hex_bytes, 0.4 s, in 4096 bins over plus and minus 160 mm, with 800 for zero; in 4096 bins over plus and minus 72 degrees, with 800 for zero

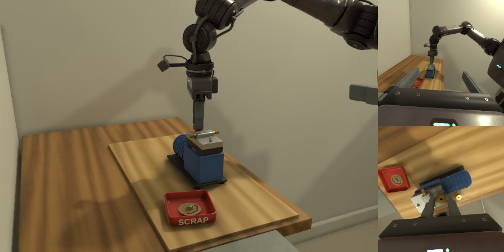R 26 280 846, 0 100 1, -11 -1 99, 31. L 275 99 464, -41 10 91, 91 -7 41, 110. Base. Camera 434, 0 33 95, 100 -1 0

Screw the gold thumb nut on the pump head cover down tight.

8018018078077FC27DB8B800800800800800800000800800800
